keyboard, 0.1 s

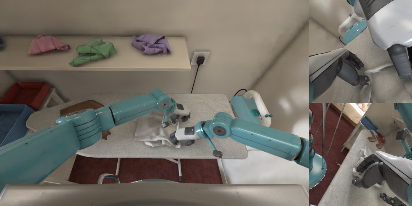R 122 616 216, 0 100 0, -98 0 20, 31, tips 15 24 125, 21 70 126, 4 70 125. L 125 616 332, 0 100 0, -96 0 -28, 32, tips 15 -23 124, 21 -70 125, 4 -70 125. Base. Head 0 54. Camera 1526, 0 81 58, 100 0 0

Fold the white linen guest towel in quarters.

R> d2 r13 x1 L> a3 r12 x1
